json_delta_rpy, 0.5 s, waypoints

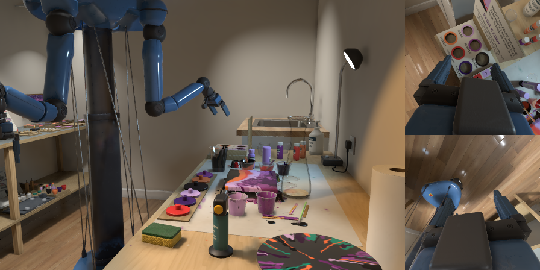R 363 -499 191, 0 0 -100, 1 -100 0, 94. L 74 643 260, -7 64 -77, 99 11 0, 94. Base. Camera 1547 -560 426, -80 58 -15, 59 81 -1

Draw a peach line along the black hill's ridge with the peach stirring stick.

{"right": {"position": {"x": 0.0, "y": 0.6, "z": 0.3}}, "left": {"position": {"x": 0.0, "y": 0.5, "z": -0.4}}, "base": {"forward": 89.5, "left": -46.0, "turn_left": 10.2}}
